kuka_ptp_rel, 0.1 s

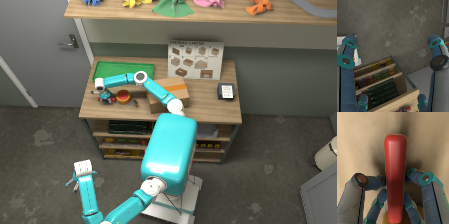R joints 86 51 -83 58 -85 87 -33, 598 -355 27, -3 -10 -99, -54 -83 10, 27, tips 0 -17 121, 23 0 122, 0 24 122, -18 0 123. L joints 103 86 -50 111 -70 108 100, 392 327 336, 33 0 -95, 67 71 23, 126, tips 0 73 124, 73 0 123, 0 -73 123, -73 0 123. Torso joints 372. Base. Camera -148 622 1642, 14 -52 -84, -96 -27 0

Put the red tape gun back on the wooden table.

R: PTP_REL {A1 -0.16, A2 -0.13, A3 -0.03, A4 -0.06, A5 -0.06, A6 -0.18, A7 0.04}
R: GRIP(11.9)
